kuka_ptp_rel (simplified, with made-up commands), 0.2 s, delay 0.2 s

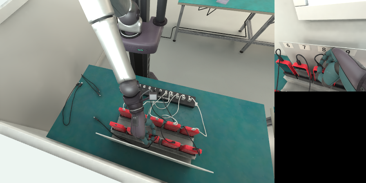R joints 3 45 27 105 -10 -20 35, 602 274 194, 11 65 -75, 99 -7 9, 0, tips 19 36 107, 19 53 108, 7 45 64, -10 43 56, -22 42 51. Torso joints 743. Base. Camera 678 256 754, -42 -18 -89, -28 96 -6

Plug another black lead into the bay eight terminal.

PTP_REL {A1 0.35, A2 0.00, A3 0.18, A4 0.08, A5 -0.28, A6 0.03, A7 0.05}
